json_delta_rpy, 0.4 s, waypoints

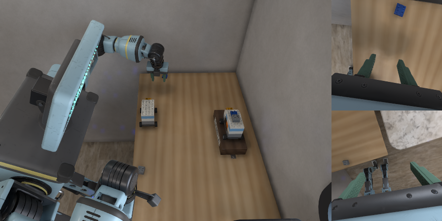R 377 -211 295, 0 0 -100, 0 -100 0, 110. L 397 599 111, 2 19 -98, 100 -5 1, 53. Base. Camera 502 -498 1066, -4 67 -74, 100 6 0

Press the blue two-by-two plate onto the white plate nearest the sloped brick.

{"right": {"position": {"x": 0.0, "y": -0.2, "z": -0.4}}, "left": {"position": {"x": 23.6, "y": 148.1, "z": -62.2}, "rotation": {"roll": 8.7, "pitch": -0.1, "yaw": -5.0}, "grip": 0.44}}
